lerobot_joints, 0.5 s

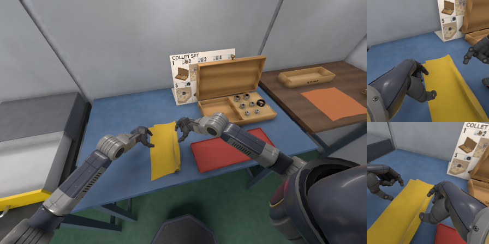R joints 61 47 -92 105 42 -53 51, 492 -88 89, -2 50 -87, 100 3 0, 34, tips 15 13 124, 16 80 125, 6 44 74, -10 40 66, -21 39 59. L joints 50 41 -88 98 29 -52 59, 512 43 62, 2 -49 -87, -100 -2 -1, 33, tips 15 -14 124, 15 -80 125, 7 -44 75, -10 -40 66, -21 -39 60. Torso joints 648. Base. Head -14 50. Camera 107 -19 645, 63 -15 -76, -24 -97 0
{"right_j1.pos": 61.1, "right_j2.pos": 46.6, "right_j3.pos": -91.9, "right_j4.pos": 104.8, "right_j5.pos": 41.8, "right_j6.pos": -53.0, "right_j7.pos": 51.2, "right_grip.pos": 35, "right_thumb_x.pos": 15.3, "right_thumb_y.pos": 13.5, "right_thumb_z.pos": 124.3, "right_index_x.pos": 15.5, "right_index_y.pos": 80.4, "right_index_z.pos": 125.2, "right_middle_x.pos": 6.0, "right_middle_y.pos": 43.7, "right_middle_z.pos": 73.8, "right_ring_x.pos": -9.8, "right_ring_y.pos": 40.1, "right_ring_z.pos": 66.0, "right_little_x.pos": -21.3, "right_little_y.pos": 39.1, "right_little_z.pos": 59.5, "left_j1.pos": 49.8, "left_j2.pos": 40.6, "left_j3.pos": -88.3, "left_j4.pos": 98.4, "left_j5.pos": 29.3, "left_j6.pos": -52.2, "left_j7.pos": 59.0, "left_grip.pos": 35, "left_thumb_x.pos": 15.0, "left_thumb_y.pos": -13.8, "left_thumb_z.pos": 124.2, "left_index_x.pos": 14.6, "left_index_y.pos": -80.2, "left_index_z.pos": 125.3, "left_middle_x.pos": 6.6, "left_middle_y.pos": -43.9, "left_middle_z.pos": 74.6, "left_ring_x.pos": -9.9, "left_ring_y.pos": -40.2, "left_ring_z.pos": 66.0, "left_little_x.pos": -21.0, "left_little_y.pos": -39.2, "left_little_z.pos": 59.5, "t1.pos": 647.7, "forward.pos": 0.0, "left.pos": 0.0, "turn_left.pos": 0.0, "pan.pos": -13.8, "tilt.pos": 49.8}

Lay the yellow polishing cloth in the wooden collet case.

{"right_j1.pos": 61.1, "right_j2.pos": 46.6, "right_j3.pos": -91.9, "right_j4.pos": 104.7, "right_j5.pos": 41.7, "right_j6.pos": -52.9, "right_j7.pos": 51.2, "right_grip.pos": 35, "right_thumb_x.pos": 15.4, "right_thumb_y.pos": 13.5, "right_thumb_z.pos": 124.3, "right_index_x.pos": 15.5, "right_index_y.pos": 80.6, "right_index_z.pos": 125.2, "right_middle_x.pos": 6.0, "right_middle_y.pos": 43.7, "right_middle_z.pos": 73.9, "right_ring_x.pos": -9.9, "right_ring_y.pos": 40.1, "right_ring_z.pos": 66.1, "right_little_x.pos": -21.2, "right_little_y.pos": 39.1, "right_little_z.pos": 59.5, "left_j1.pos": 51.8, "left_j2.pos": 39.1, "left_j3.pos": -90.1, "left_j4.pos": 101.2, "left_j5.pos": 27.3, "left_j6.pos": -53.9, "left_j7.pos": 60.2, "left_grip.pos": 34, "left_thumb_x.pos": 14.8, "left_thumb_y.pos": -14.4, "left_thumb_z.pos": 124.3, "left_index_x.pos": 14.6, "left_index_y.pos": -80.0, "left_index_z.pos": 125.3, "left_middle_x.pos": 6.5, "left_middle_y.pos": -43.9, "left_middle_z.pos": 74.7, "left_ring_x.pos": -9.9, "left_ring_y.pos": -40.2, "left_ring_z.pos": 65.9, "left_little_x.pos": -21.6, "left_little_y.pos": -39.2, "left_little_z.pos": 59.1, "t1.pos": 648.3, "forward.pos": 0.0, "left.pos": -0.1, "turn_left.pos": 0.0, "pan.pos": -13.7, "tilt.pos": 49.8}
